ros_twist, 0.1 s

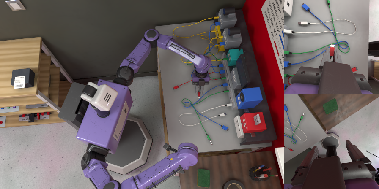R 490 -114 307, 0 0 -100, -1 -100 0, 94. L 495 332 92, 14 -49 -86, -96 -28 1, 16. Base. Camera 423 -271 1528, -17 32 -93, 95 30 -7

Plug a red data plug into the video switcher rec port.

right_twist: {linear: {x: 0.000, y: 0.000, z: 0.000}, angular: {x: 0.00, y: 0.00, z: 0.00}}
right_gripper: {position: 0.094}
left_twist: {linear: {x: 0.100, y: 0.012, z: -0.004}, angular: {x: 0.01, y: 0.02, z: 1.11}}
left_gripper: {position: 0.000}
cmd_vel: {linear: {x: 0.000, y: 0.000}, angular: {z: 0.00}}
